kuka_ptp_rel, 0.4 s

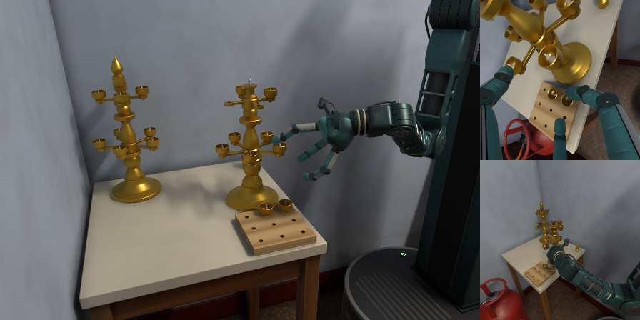R joints -30 3 121 -64 -65 -143, 517 41 870, 60 -41 -69, -70 16 -70, 82, tips 0 -80 153, 17 10 152, -42 24 152. Torso joints 565. Base. Camera 893 815 1252, -25 -88 -41, -96 29 -3

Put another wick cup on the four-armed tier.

PTP_REL {A1 5.24, A2 0.19, A3 -5.66, A4 8.37, A5 2.39, A6 7.48}
GRIP(82.2)
